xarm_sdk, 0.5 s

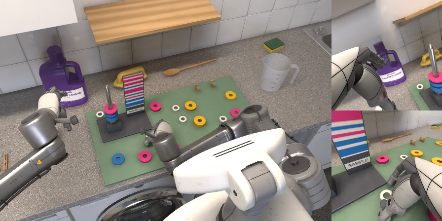R 597 -39 28, 46 34 -82, 60 -80 0, 22, tips 15 24 122, 17 77 123, 7 47 81, -11 43 72. L 652 237 246, 32 -28 -91, -94 5 -34, 104, tips 9 10 133, 25 -112 135, 6 -113 135, -11 -113 131. Camera -78 221 1054, 57 -28 -77, -41 -91 3
right.set_servo_cartesian([596.8, -39.0, 27.7, -179.9, -35.1, 36.6])
right.set_gripper_position(179)
right.move_thumb(15.3, 23.8, 122.1)
right.move_index(17.2, 77.3, 123.2)
right.move_middle(6.9, 46.6, 80.7)
right.move_ring(-10.9, 43.5, 71.6)
left.set_servo_cartesian([652.0, 236.7, 245.5, -159.3, -14.4, -98.5])
left.set_gripper_position(850)
left.move_thumb(8.8, 9.9, 133.1)
left.move_index(24.9, -112.4, 134.9)
left.move_middle(6.5, -112.6, 135.3)
left.move_ring(-11.4, -113.2, 131.3)

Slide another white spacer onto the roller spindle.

right.set_servo_cartesian([596.9, -39.1, 21.8, -180.0, -35.2, 36.6])
right.set_gripper_position(79)
right.move_thumb(16.9, 32.4, 122.1)
right.move_index(18.3, 70.3, 123.3)
right.move_middle(6.9, 46.6, 80.8)
right.move_ring(-10.9, 42.8, 71.6)
left.set_servo_cartesian([651.8, 236.5, 245.7, -159.3, -14.4, -98.5])
left.move_middle(6.5, -112.5, 135.3)
